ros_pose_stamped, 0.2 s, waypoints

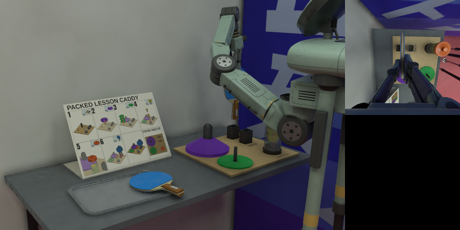R 667 -348 363, -5 -16 -99, -97 26 0, 9. Base. Camera -244 1318 643, 59 -77 -26, -79 -61 0
pose: {position: {x: 0.6672, y: -0.3483, z: 0.3629}, orientation: {x: 0.606, y: -0.791, z: 0.051, w: 0.069}}
gripper: {position: 0.0088}
base: {forward: 0.0000, left: 0.0000, turn_left: 0.000}

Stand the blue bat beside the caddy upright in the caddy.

pose: {position: {x: 0.6669, y: -0.3476, z: 0.3638}, orientation: {x: 0.606, y: -0.791, z: 0.053, w: 0.070}}
gripper: {position: 0.0003}
base: {forward: 0.0236, left: -0.0115, turn_left: -0.027}
